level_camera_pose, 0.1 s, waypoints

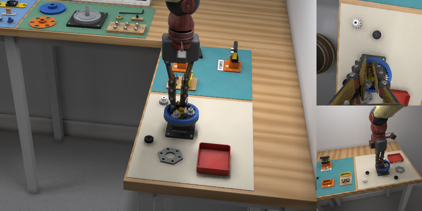R 67 764 1184, 0 100 0, 100 0 4, 12. Camera 849, 1 56 83, 100 -2 0
R517691546500600500600500504012

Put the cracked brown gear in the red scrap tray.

R517688546500600501600500504009
